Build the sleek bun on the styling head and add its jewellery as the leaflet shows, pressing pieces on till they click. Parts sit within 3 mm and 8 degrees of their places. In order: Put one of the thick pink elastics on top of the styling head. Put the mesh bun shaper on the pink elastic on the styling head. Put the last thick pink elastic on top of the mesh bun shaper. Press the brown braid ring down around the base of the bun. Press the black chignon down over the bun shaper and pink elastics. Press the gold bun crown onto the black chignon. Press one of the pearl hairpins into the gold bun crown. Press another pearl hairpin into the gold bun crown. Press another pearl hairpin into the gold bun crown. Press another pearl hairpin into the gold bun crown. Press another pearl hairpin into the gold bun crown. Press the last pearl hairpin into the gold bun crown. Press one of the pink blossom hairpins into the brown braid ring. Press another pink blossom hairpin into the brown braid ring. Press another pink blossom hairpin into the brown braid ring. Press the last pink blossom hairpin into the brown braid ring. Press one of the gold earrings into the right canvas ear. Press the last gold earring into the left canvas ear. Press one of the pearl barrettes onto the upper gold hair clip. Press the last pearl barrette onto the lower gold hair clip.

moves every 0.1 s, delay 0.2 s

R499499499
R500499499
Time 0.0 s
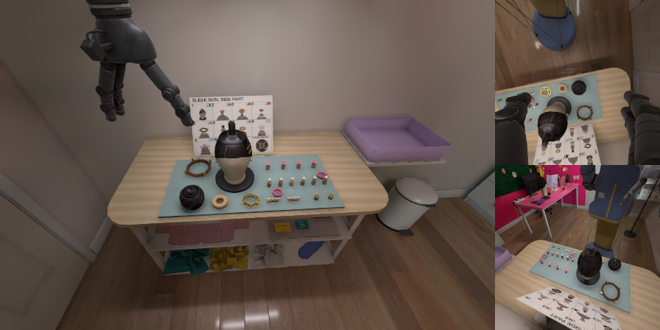C542 R444552353500600500402500520152t500408677i515590678m485590678e550451316

R501499498 B500501500
R502499498 B500503500
R503500498 B500504500
R503500498 B500505500
R505499498 B500506500
R506499498 B500507500
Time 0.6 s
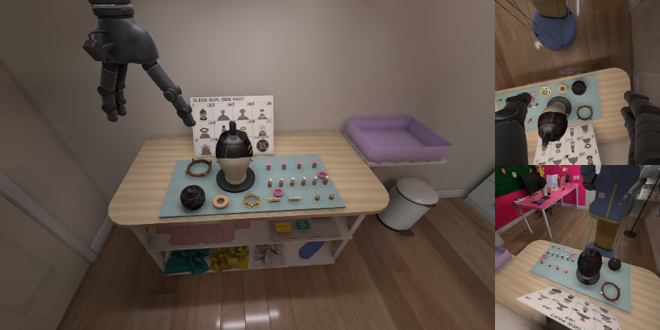C542 R445552353500600500402500520152t500408677i515590678m485590678e551451316

R507499497 B500508500
R508499497 B500510500
R509499497 B500511500
R509499497 B500512500
R511499497 B500512499
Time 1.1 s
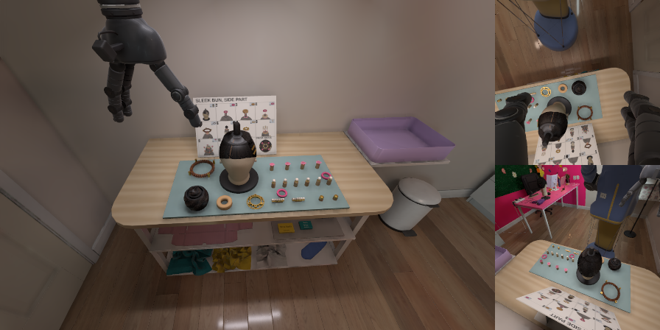C541 R449552352500600500402500520152t500408677i515590678m485590678e555451316

R512499496 B500513499
R512499496 B500514500
R512499496e512498498 B500515500
R513500496e513498497 B500516500
R514499496 B500516500
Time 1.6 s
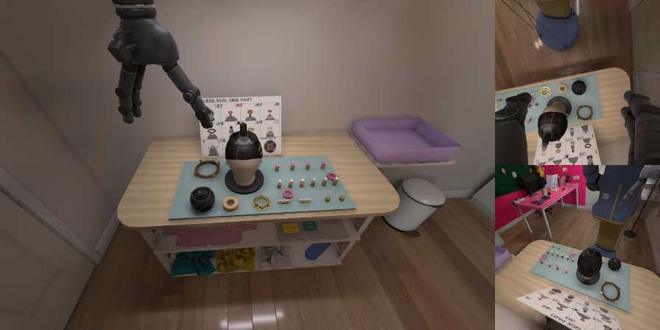C541 R456552351500600500402500520152t500408677i515590678m485590678e562451316

R515499496 B500517500
R515499496 B500517500
R514500496 B500517499
R515499496 B500517499
R515499496 B500518500
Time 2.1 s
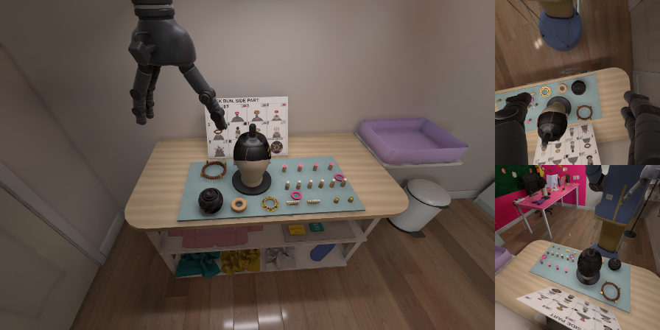C542 R464552349500600500402500520152t500408677i515590678m485590678e570450315

R515499495 B500518500
R515499496 B500518500
R515499495e515498495 B500518500
R515500495 B500517500
R514499496 B500517499
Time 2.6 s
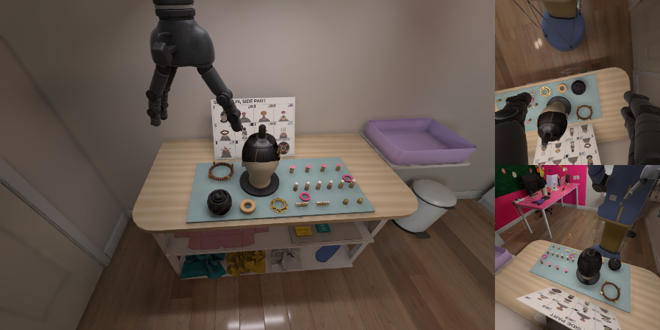C542 R473552348500600500402500520152t500408677i515590678m485590678e579450314

R515499496 B500517499
R514499497 B500516500
R513499496 B500515500
R512500496 B500515500
R512499496 B500515500
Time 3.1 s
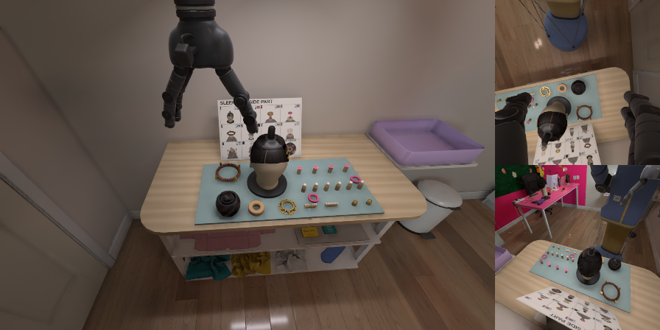C541 R481552346500600500402500520152t500408677i515590678m485590678e587450311

R510499497 B500514500
R510499497 B500512500
R510499497e509499495 B500511500
R509499497 B500511500
R507499497 B500510499
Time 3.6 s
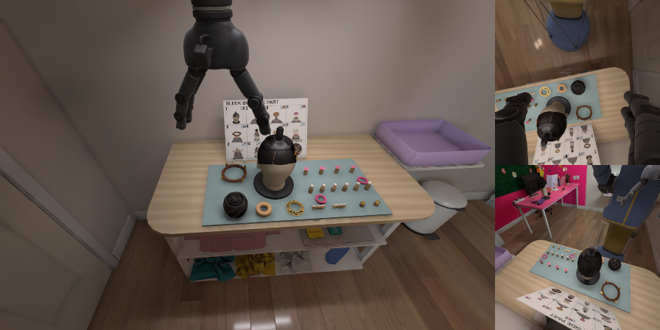C542 R488552345500600500402500520152t500408677i515590678m485590678e593451310

R505500497 B500508499
R506499498 B500507500
R505499498 B500506500
R503499498 B500505500
R502499498 B500504500
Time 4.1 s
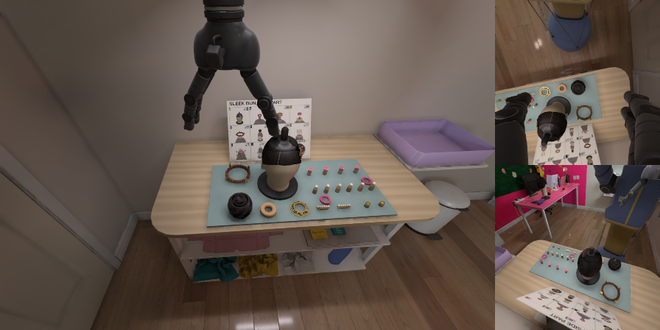C541 R492552344500600500402500520152t500408677i515590678m485590678e597451308

B500503500
hold
hold
hold
R508505502t500506500i500494500m500494500
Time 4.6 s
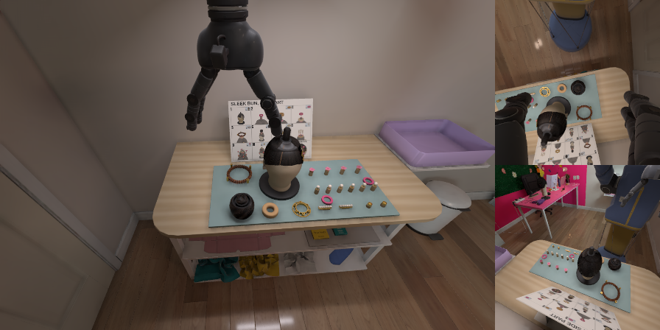C541 R493552344500600500402500520152t500408677i515590678m485590678e598451307

R518511506500499500500t500512500i500488500m500488500
R527520510t500511500i500489500m500489500
R532526512500498500500t500509499i500490499m500490499
R535532512500497500500t500507499i500489499m500489499e528518504
R535534511t500506500i500489500m500489500
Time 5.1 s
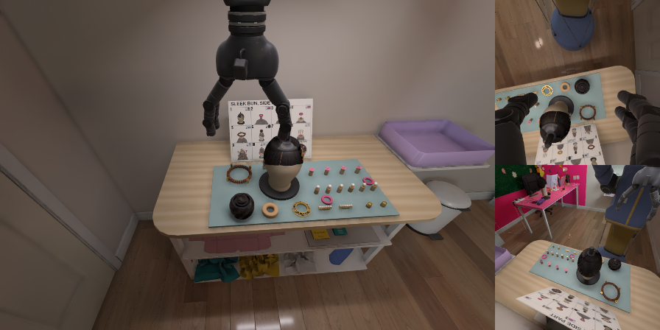C541 R501559347500600499402500519135t500420677i515578679m485578679e604454309

R534536510501498499500t500506500i500488500m500488500
R535538510501497499500t500507500i500487500m500487500
R535537510501496499500t500508500i500488500m500488500e528522503
R536537510500496500500t500508500i500488500m500488500e528522501
R536537510500497500500t500509500i500488500m500488500
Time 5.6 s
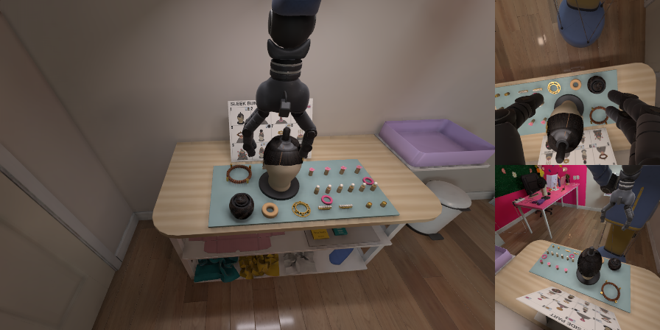C541 R521578353500600499401500514106t500431677i515560678m485560678e618465311

R536538510501497500500t500509500i500488500m500488500
R536537511501496499500t500510500i500488500m500488500
R535536510501496499500t500510500i500488500m500488500e524523500
R535537511501497499500t500510500i500495500m500495500e523523499
R535537511501497500500t500511500i500495500m500495500e524525498
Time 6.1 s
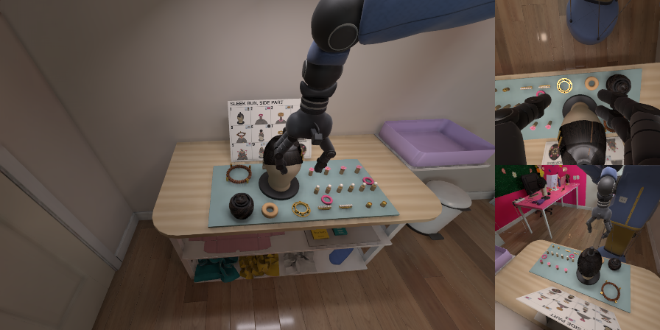C542 R540598359500600499400500507075t500445677i515542678m485542678e632478312

R535536512501496500500t500512500i500497500m500497500
R536536513501497499500t500511500
R535537513501497499500t500507499i500492499m500492499
R533537514501497499500t500503500i500499500m500499500e518525500
R532537514501497500500t500507499i500495499m500495499e515524500
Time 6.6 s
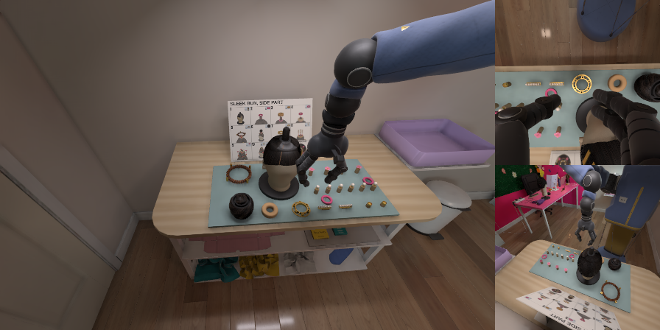C542 R559618366500600499400500501051t500461677i515535678m485535678e644490312

R532537515501497500500t500501500i500503500m500503500e515525500
R529537514501497500500e512526502
R524535513501498499500
R518532511501499499500
R512527509501499500500
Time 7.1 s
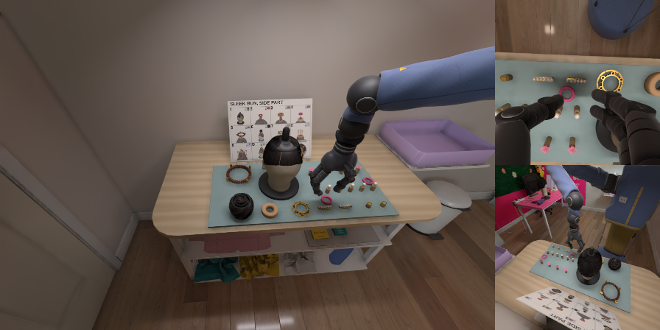C542 R576639374499600499400499495047t500465676i515534678m485534678e652503312

R507522505e507525504
R503518502e509529503
R501510500e506521502
Re503510501
hold
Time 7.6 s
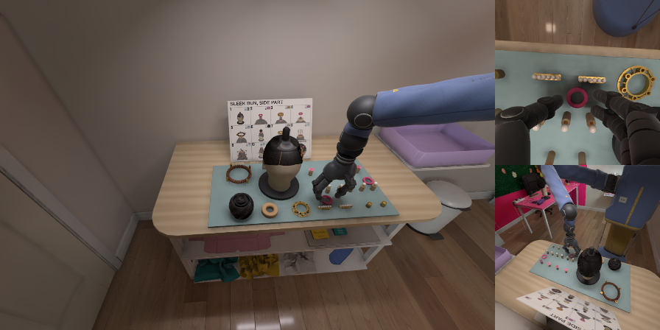C542 R581652377499600500400499494048t500464676i515534678m485534678e655515314

hold
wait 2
R499498499
R498497499
hold
hold
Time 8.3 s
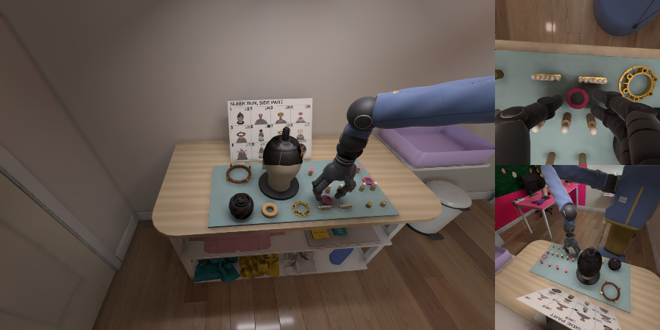C542 R581652377500600500400500494048t500464676i515534678m485534678e656517314

R499499499
hold
R499500499
R499502500500499499500
R499503501
R499503501
R500503500
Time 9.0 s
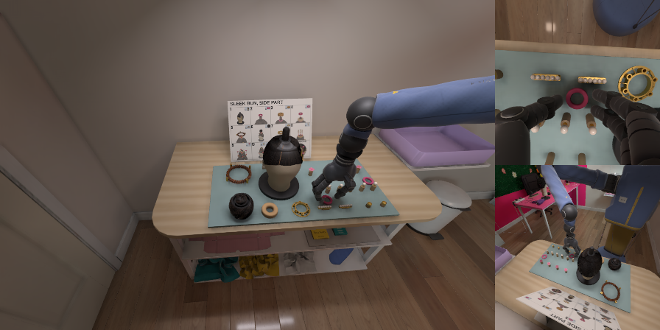C542 R581652377500600500400500493048t500464676i515534678m485534678e655517315

R500504500
R499504500
R499504500
R499503500
R499503500
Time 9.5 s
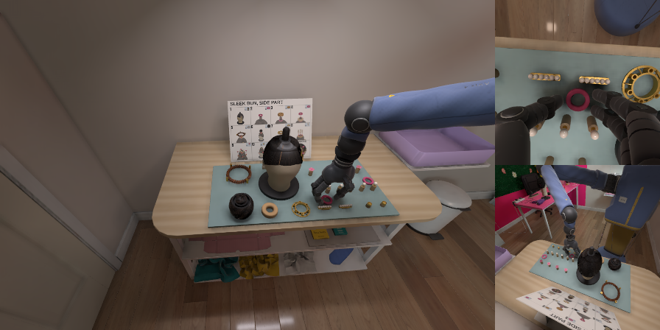C542 R581655377500600500400500493048t500464676i515534678m485534678e655519316

R499504500
R499499499
Ri500500501
Rm500500501
hold
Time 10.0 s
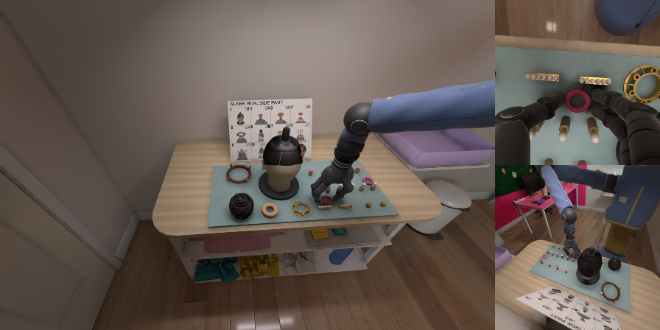C541 R581656378500600500400500493048t500464676i515535678m485534678e655520316

hold
R499499500
Rt500502500i500497500m500497500
Rt500504500i500495500m500495500
Rt500504500i500495500m500495500
Rt500504501i500495500m500495500
Rt500504501i500495500m500494500
Rt500505500i500495500m500494500
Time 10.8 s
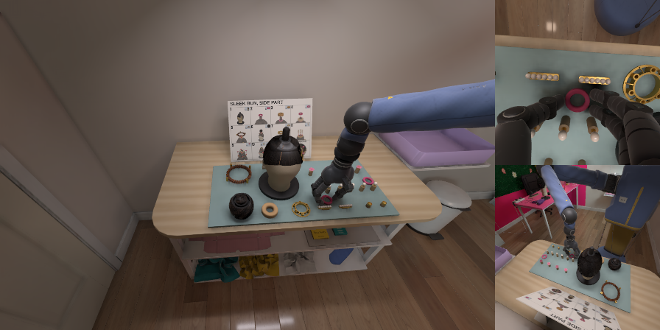C542 R581656378500600500400500493041t500468676i515530678m485532678e655520316

Rt500506500i500495500m500494500
Rt500503499i500499499m500498499
Rt500506498i500496498m500495498
hold
Rt500507498i500495499
R499499499
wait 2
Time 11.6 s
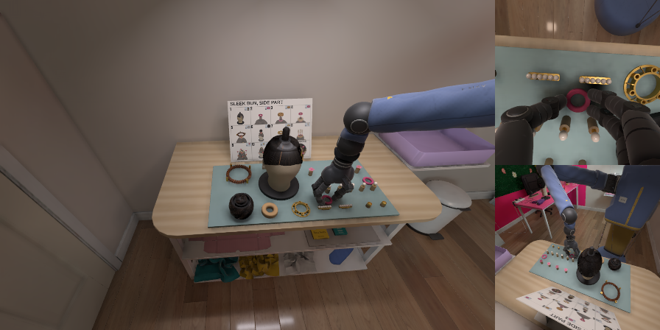C542 R581656378501600500400501493033t500471677i515526678m485527678e655520316

R499490499
R499479498
R496467496
R492459492e499478491
R488452493e497473491
R486447497e494472492
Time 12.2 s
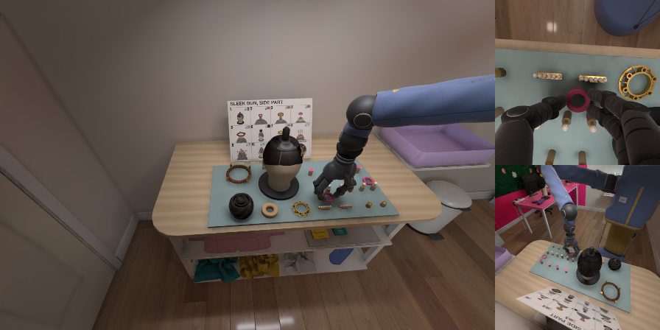C542 R581649377500600500400500493033t500471677i515526678m485527678e656516313

R484445501e491472494
R484445505e489471495
R484446508e487472497
R483446510499500500500e485473499
R481447511e482473500
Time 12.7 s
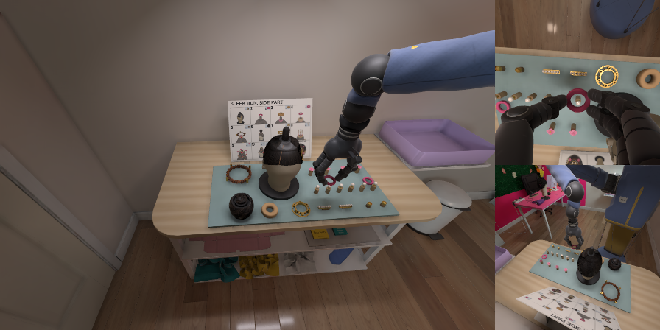C542 R574623376500600501400500493033t500471677i515526678m485527678e653500309

R480447513e473461498
R478448515e469458498
R477449516e470466500
R475453517e471475504
R473456518e463468502
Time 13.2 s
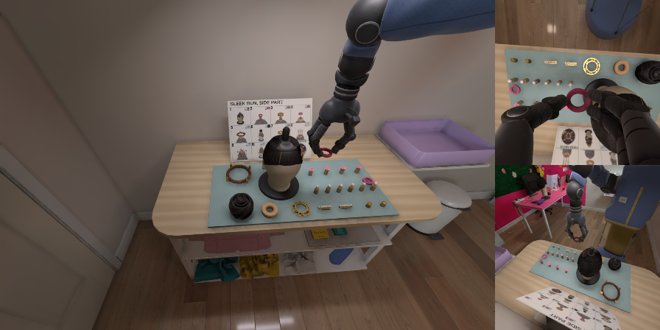C542 R565595383500600500400500493033t500471677i515526678m485527678e640481308

R468459520e457467504
R464463521e458476509
R464475520e465489515
R466486518e469496517
R471499514e476503518
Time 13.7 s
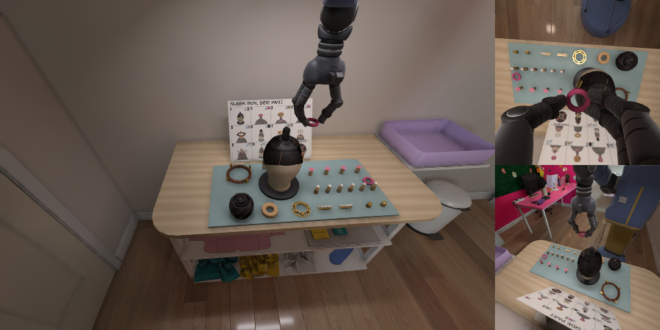C541 R551573393500600500400500493033t500471677i515526678m485527678e621465310

R475508510e482508517
R482514506e491510515
R489516502e498511512
R495511500e501509507
Re502506503
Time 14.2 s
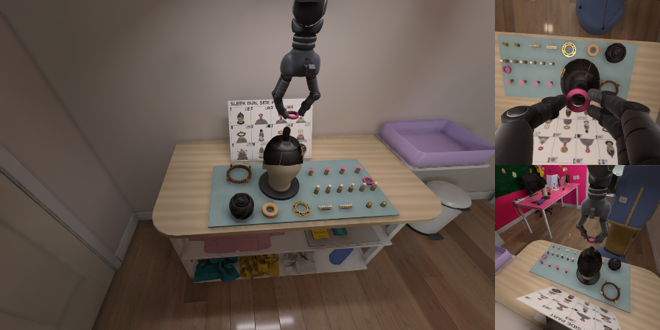C542 R537573400500600499400500493033t500471677i515526678m485527678e609466318

hold
R498498499
hold
hold
R498504499
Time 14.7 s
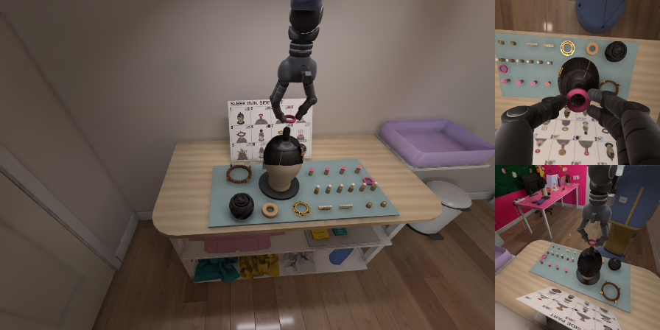C542 R536576401500600500400500493033t500471677i515526678m485527678e609467319

R498509499
R497514499
R497516500500501500500
R497518499
R498519499e503511508
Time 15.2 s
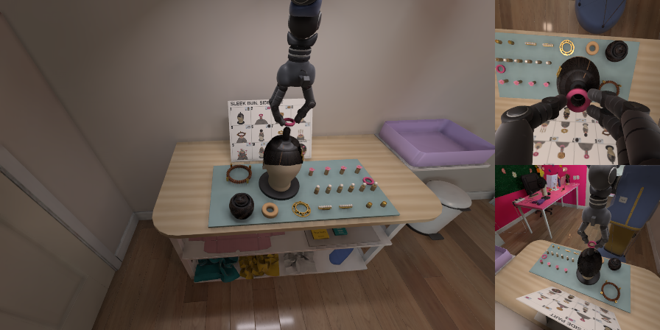C542 R535581401500600500400500493033t500471677i515526678m485527678e609471322

R499519499e503510507
R499517499e503511507
R499515499e503511507
R499513499e503510506
R499510499e502508505
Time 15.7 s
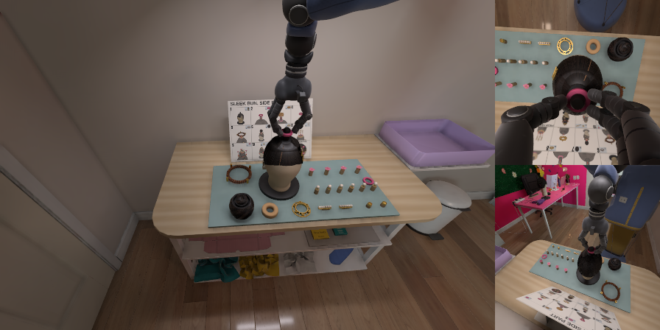C542 R535590401500600500400500494033t500471677i515526678m485527678e610475324

R499508499e502507504
Re501505503
hold
hold
hold
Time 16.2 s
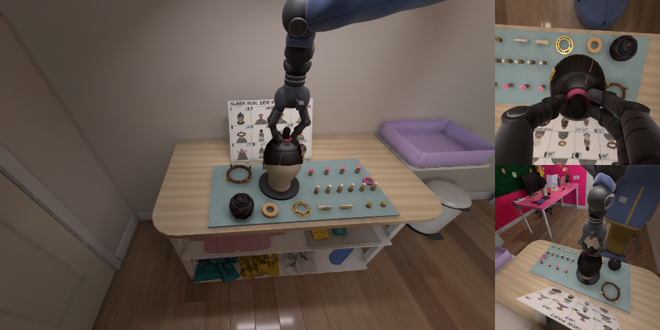C542 R535596401500600500400500494033t500471677i515526678m485526678e611477326

Rt500503499i500497499m500498500
Rt500499500i500499500m500499500
Rt500498500i500502500m500502500
Rt500497500i500503500m500503500
Rt500497500i500505500m500505500
Rt500496500
Rt500498500i500503500m500503500
R498499499i500502500
hold
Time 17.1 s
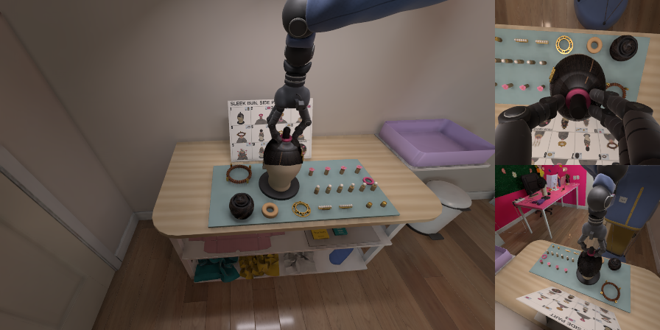C542 R535596401500600500400500494043t500466677i515531678m485531678e611477326

hold
R499495499
R499489499
R499485499m500501500
R499484499
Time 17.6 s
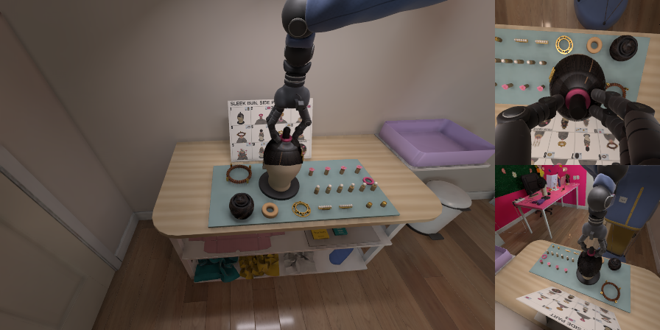C542 R535596401500600500400500494044t500466677i515533678m485532678e611477326

R499487499
hold
hold
R498499499
hold
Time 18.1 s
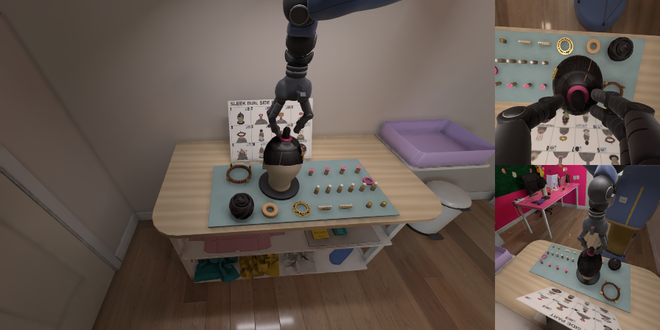C542 R535590401500600500400500494045t500466677i515533678m485533678e611475324

hold
R498488497500501500500t500496500i500504500m500504500e499495497
R498478494500503500500t500488500i500513500m500512500e500490493
R496477487500505500500t500483500i500517500m500517500e503490491
R494483479500507500500e507494491
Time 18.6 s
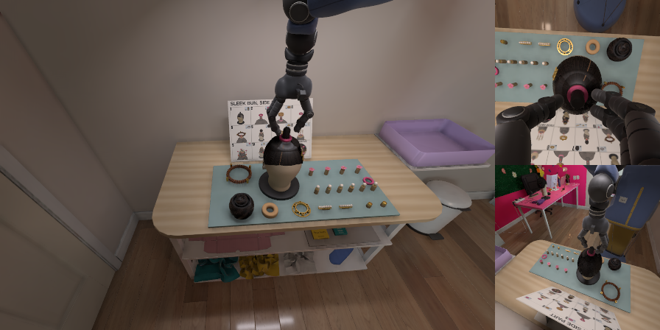C542 R535587400500600500400500495049t500464677i515535678m485535678e610474323

R493493469500509500500e512499491
R493503461500511500500e517504493
R492515455499515500500e520510496
R492524454499517500500e520515501
R493533456499518500500e518520505
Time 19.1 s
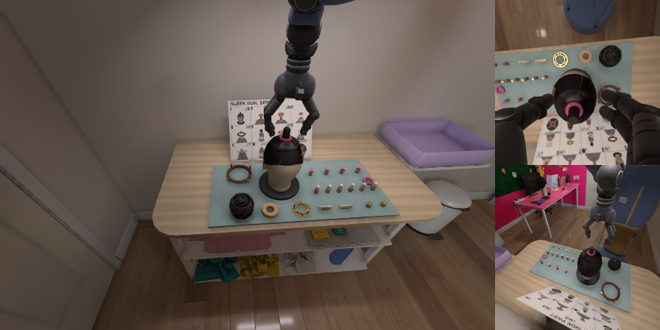C542 R532583386500600501401500511079t500448677i515550678m485550678e615470318

R494537461499519500500e517523508
R495541467499519500500e513526512
R495543473499519500500e509528516
R494547479500519500500e506532519
R493550484500519501500e503534521
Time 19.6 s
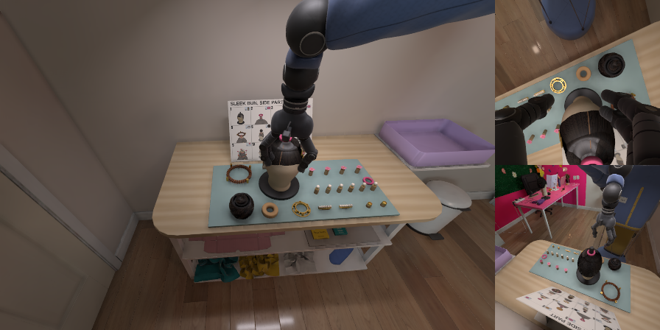C542 R529602366500600500410500544079t500448677i515550678m485550678e623479321

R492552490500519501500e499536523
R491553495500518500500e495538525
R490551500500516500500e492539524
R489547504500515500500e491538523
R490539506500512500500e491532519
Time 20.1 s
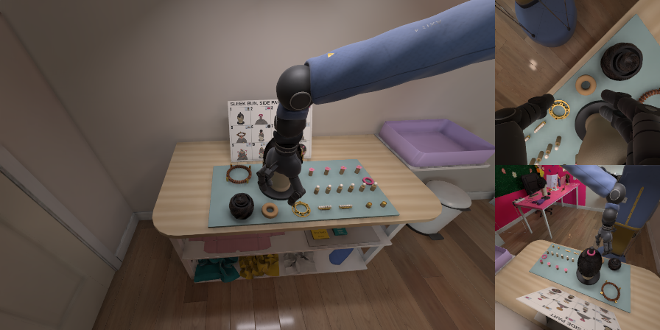C542 R526630360500600500430500572079t500448677i515550678m485550678e622497332

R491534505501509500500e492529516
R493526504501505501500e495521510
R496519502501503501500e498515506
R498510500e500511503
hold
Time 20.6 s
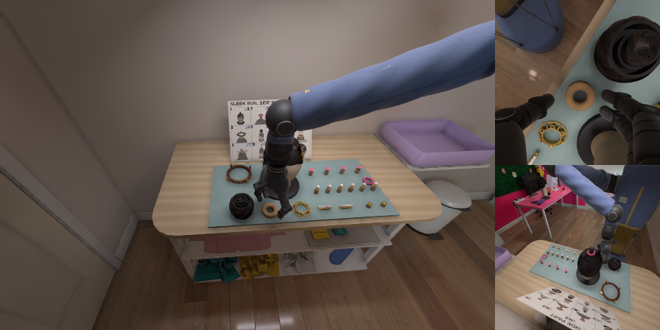C542 R522649363500600499443500582079t500448677i515550678m485550678e616512342

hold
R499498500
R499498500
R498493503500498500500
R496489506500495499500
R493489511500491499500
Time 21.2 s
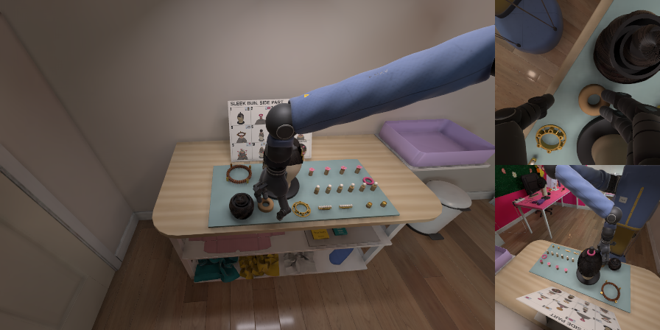C542 R522651363499600500444500583079t500448677i515550678m485550678e616514343

R490493515500489499500
R492500513500491500500
R495505509500494500500
R498504504
hold
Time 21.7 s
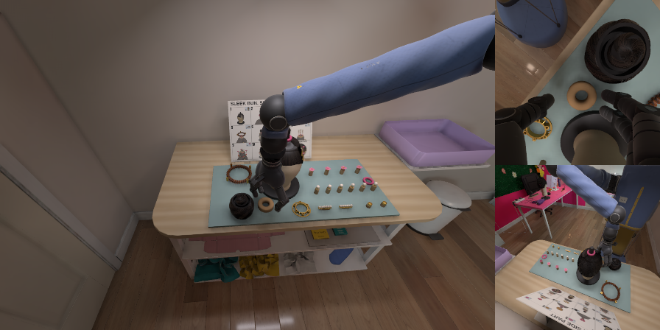C542 R519647369500600500433500574079t500448677i515550678m485550678e612511344

hold
hold
R498500499
R498502500
R499504500500499500500
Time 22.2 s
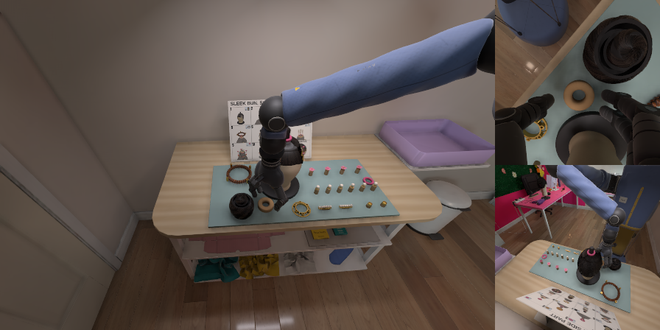C542 R518648370500600500431500572079t500448677i515550678m485550678e611512344

R499504500
R499504500
R498504500
R498504499
R499504499
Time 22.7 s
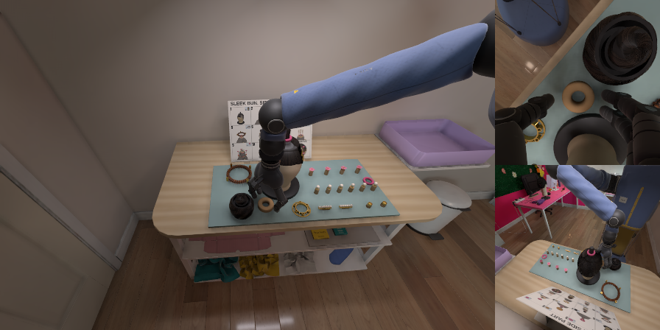C542 R518651370500600500430500572079t500448677i515550678m485550678e611514345

R499504499e499502501
R499504499
R499504499
R499505499
R499505500
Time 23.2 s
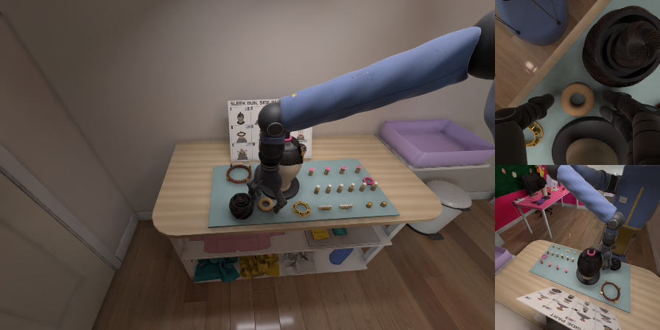C542 R518653370500600500430500572079t500448677i515550678m485550678e610515346

R499504500
R499504499
R499504499
R499504499
R499499499i500501500
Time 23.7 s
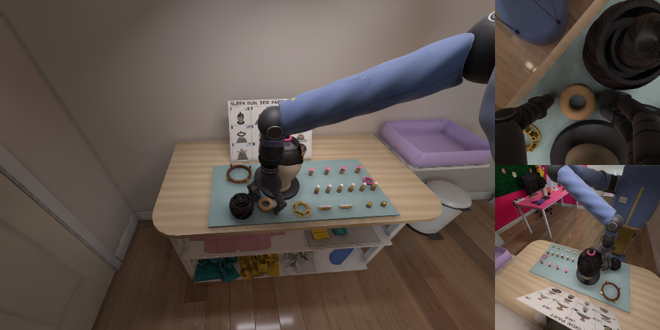C542 R518656370500600500430500572079t500448677i515550678m485550678e610517346

hold
R499499500
hold
hold
Rm500500501
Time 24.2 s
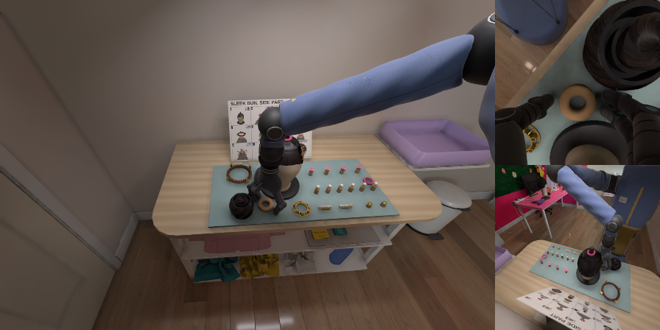C542 R518656370500600500430500572080t500448677i515550678m485550678e610518346

Rt500505500i500495500m500495500
hold
Rt500505500i500495500m500495500
Rt500505500i500495500m500495500
Rt500505500i500495500m500495500
Rt500505500i500495500m500495500
Rt500505500i500495500m500495500
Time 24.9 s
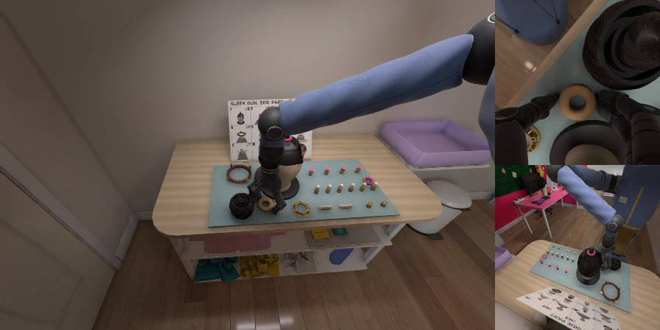C542 R518656370500600500430500572069t500454677i515545678m485546678e610517346

Rt500505500i500495500m500495500
Rt500505500i500495500m500495500
Rt500501500i500500501m500495500
Ri500501500m500499500
Rt500506498i500496499m500497499
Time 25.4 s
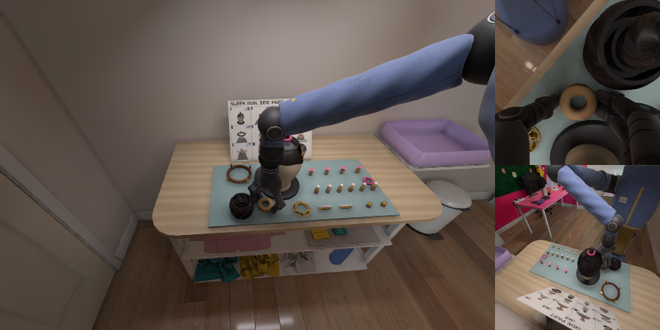C542 R518656370500600500430500572057t500460677i515539678m485540678e610517346

Rt500512497i500492498m500493499
Rt500516496i500488498m500490498
Rm500489498
Rt500514497
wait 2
R500489499
R501478498500499500500
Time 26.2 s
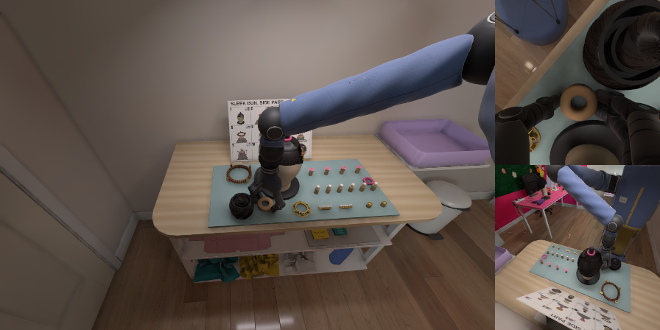C542 R518656370500600500430500572054t500462676i515538678m485540678e610518346

R504469495501497500500
R508465492500494500500e512475486
R512456491500491500500e515467480
R513451490500489499500e516466478
R512448491500488499500e515466476
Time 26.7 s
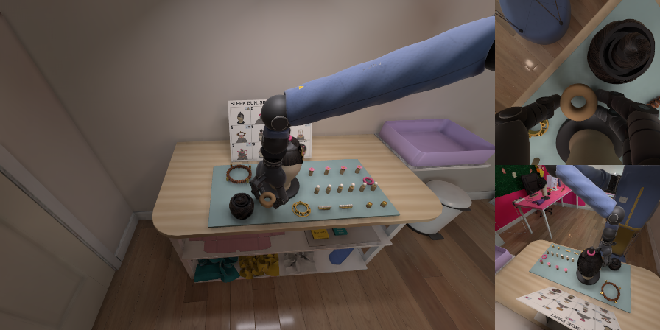C542 R520645369500600501427499569054t500462676i515538678m485540678e614510342

R509446493499487499500e512465476
R504445497499486500500e508465476
R501444501499485500500e504466477
R498445507499485499500e497468481
R496446513499485499500e492470484
